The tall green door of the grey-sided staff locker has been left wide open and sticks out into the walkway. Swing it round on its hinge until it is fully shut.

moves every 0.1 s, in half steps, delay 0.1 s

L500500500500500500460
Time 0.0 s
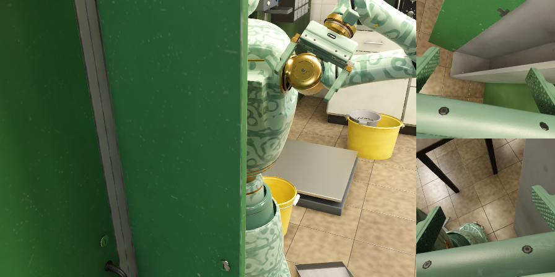C526 R482592502558567453436502424110e416619526 L548567456443569455419463545110e637568501

L498502484500504500460
L494506457497510499460
L490512429495518498460
L487516409493522498460
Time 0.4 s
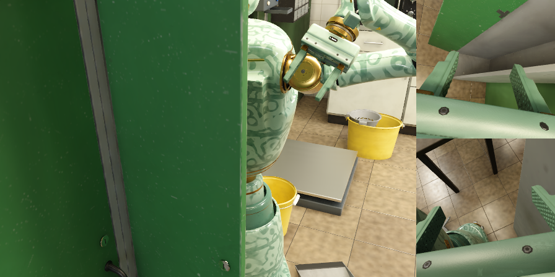C526 R482592501558567453436502424110e416619526 L547569448441569458422464551037e636565500

R501498502 L487518398490524502463
L486518392486522503500
L488518389482520505500
L485518388481520505500
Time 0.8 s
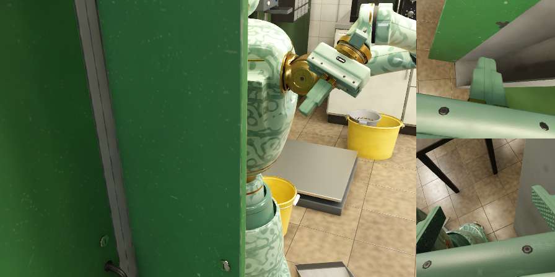C526 R482592502558567453436502424110e416619526 L544573425434566463432469566000e630558494

L483518389479518508500
L481518389479514508500
L479518388478512510500
L477518389478512510500
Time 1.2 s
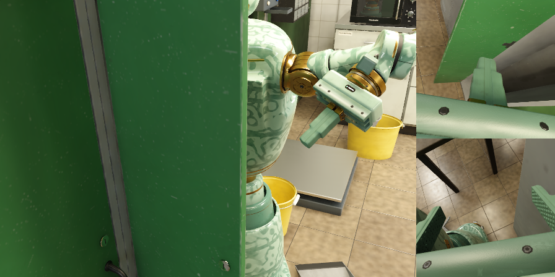C526 R482592502558567453436502424110e416619526 L539577402426557463442476578000e620556482

L478518391478510509500
L476516393478506509500
L477514406480504510500
L480512424484504508500
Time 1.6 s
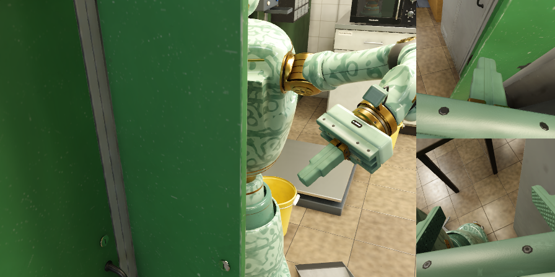C526 R482592502558567453436502424110e416619526 L534581380421547461449485585000e606560469

L488506451487502505500
L495500481
L499496498
hold
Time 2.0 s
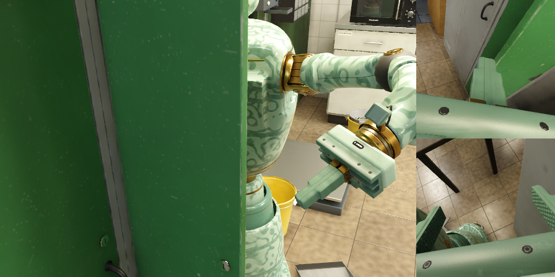C526 R482592502558567453436502424110e416619526 L533582374420544460450488586000e600563465

hold
hold
hold
L501496502
hold
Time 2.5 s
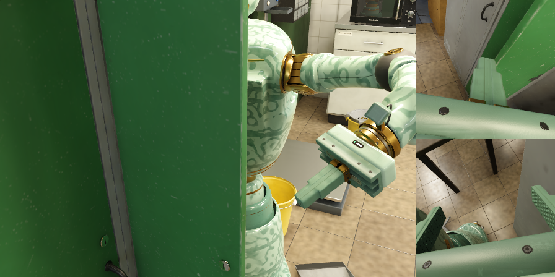C526 R482592502558567453436503424110e416619526 L532582374420543459450488586000e600563465

hold
L496498500
L472498489494504502500
L445498478489508504500
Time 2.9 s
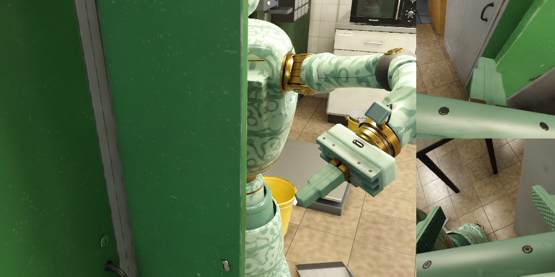C526 R482592502558567453436502424110e416619526 L532582373419543459450489586000e598563464

L427500472487512505500
L421498472484512504500
L426496479486508503500
L438496489489506504500
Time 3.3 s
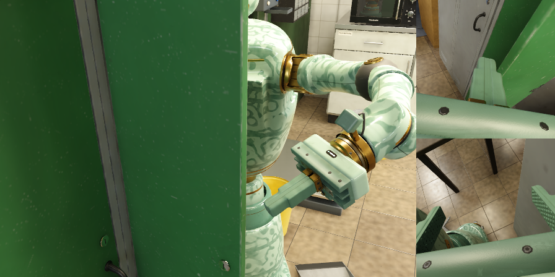C526 R482592501558567453436502424110e416619526 L516582368415537463458496591000e582567457

L458498508493506503500
L478498526497506499500
L502500540502510495500
L518502553505516492500
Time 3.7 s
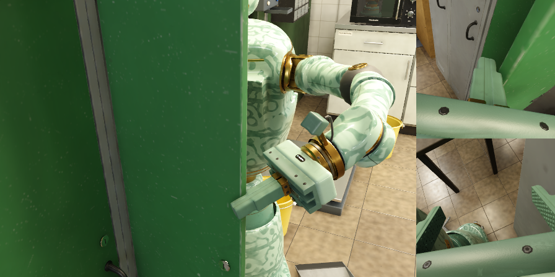C526 R482592501558567453436503423110e416619526 L509582369413536465462500593000e583567458

L521504567506520489500e547486516
L524506579508522486500e554486518
R498500501 L522506592507524485500e559480527
L519508606508526482500e558478529
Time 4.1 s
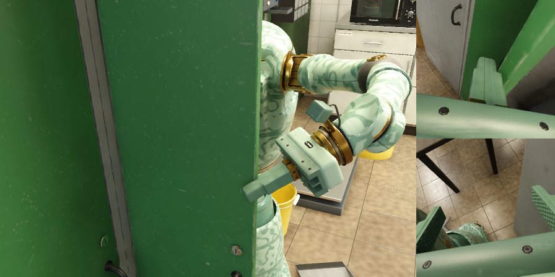C526 R482592501558567453436503424110e416619526 L515583383413544479475498597000e594563462

L511508618508528482500
L501510620506526483500
L489510616504522483500
L478510611505520485500
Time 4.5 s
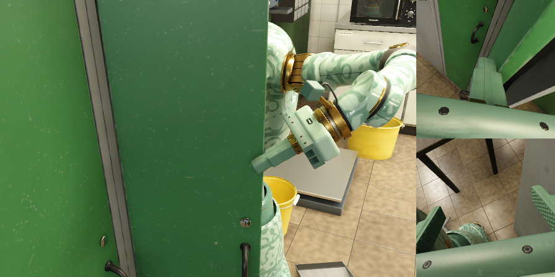C526 R482592501558567453436502423110e416619526 L519584406416555496493497600000e606559470

L465510603506518487500
L454512597505518485500
L449506590502514489500
R501498504 L453500589502512493500
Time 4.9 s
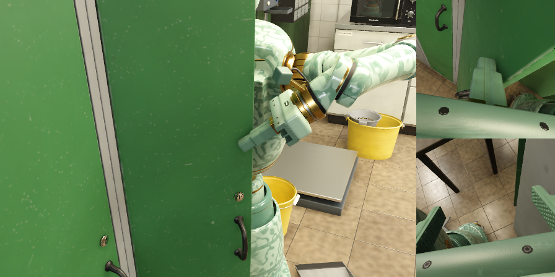C526 R481593501558567453435503424110e416619526 L511586427422562507505495600000e608555473

R505498502 L452498581502508495500e487484499
L445498570501506497500
L441498559502504499500
L444498549
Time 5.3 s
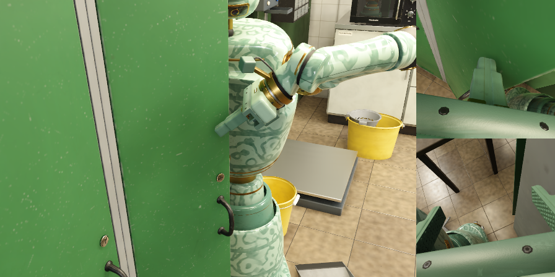C526 R482592501558567453436503423110e416619526 L500586443424564511510494599000e604551472

L451496540501502502500
L459496533
L465498526
L471498520
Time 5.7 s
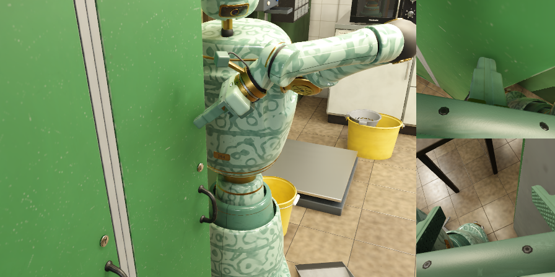C526 R482592501558567453436503424110e416619526 L489585451424563513511493599000e599547471

L474496516501498502500
L478496515
L483498511499500503500
L486498509499500503500
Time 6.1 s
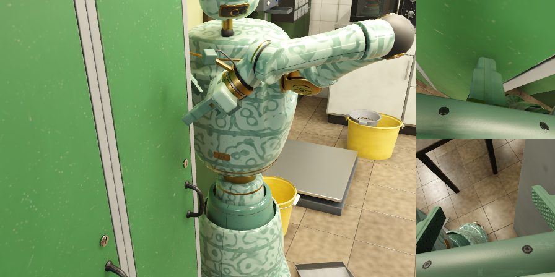C526 R482592501558567453436502424110e416619526 L484585454423563512510493599000e595545471

L491498505
hold
hold
hold
L521500492
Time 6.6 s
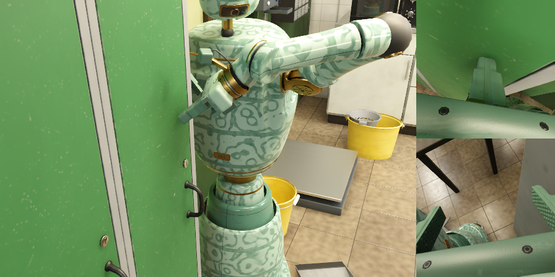C526 R482592501558567453436503424110e416619526 L483585455423562512510493599000e595545471

L544500481500500500533
L564502471
L573502468500500500540
L573502468500500500540
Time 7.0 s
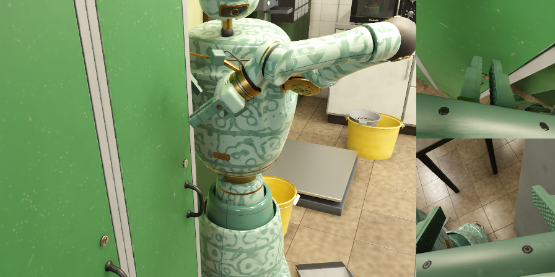C526 R482592501558567453436503423110e416619526 L493585450422562512510493599040e604550473

L568502470500500500540
L555504477500500500540
L539502485500500500530
L521502492
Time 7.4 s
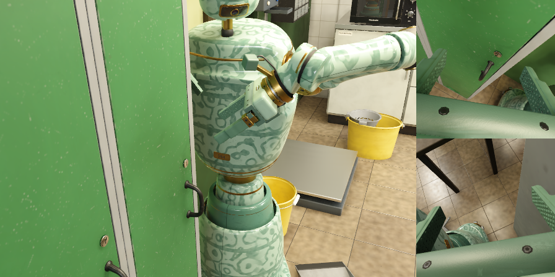C526 R482592501558567453436503423110e416619526 L506586444422562512510493599110e612555476

hold
hold
hold
hold
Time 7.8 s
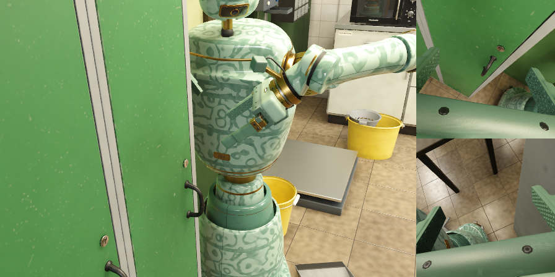C526 R482592501558567453436503424110e416619526 L508586444422562512510493599110e612555476

hold
hold
L500498500
hold
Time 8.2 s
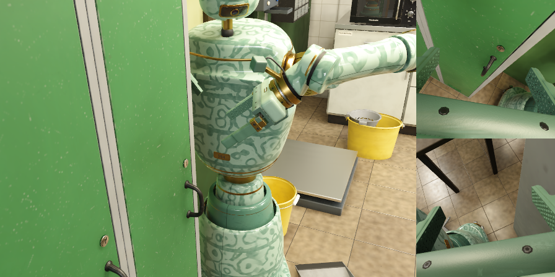C526 R482592501558567453436503424110e416619526 L508586444422562512510493599110e612555476

hold
hold
hold
hold
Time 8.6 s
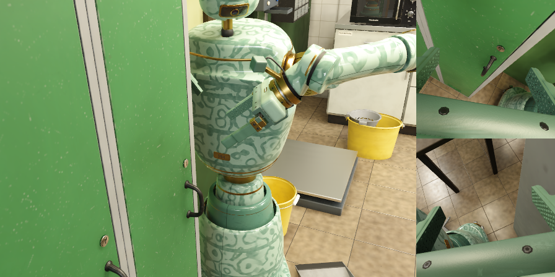C526 R482592501558567453436503424110e416619526 L508586443422562512510494599110e612555476

done
